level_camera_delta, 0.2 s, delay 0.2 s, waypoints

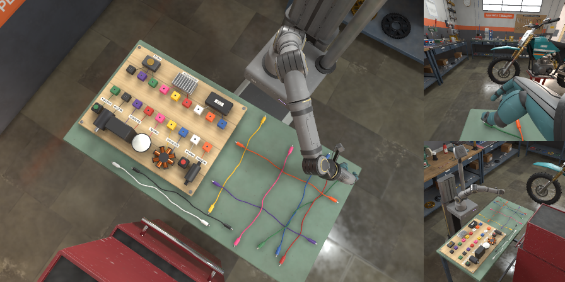R 497 1024 147, 51 74 43, 64 1 -77, 17, tips 12 19 104, 13 60 105, 5 37 63. Base. Camera 1159, 0 97 24, 100 0 0

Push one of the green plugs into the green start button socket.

R528538484503490496499t500500500i500500500m500500500
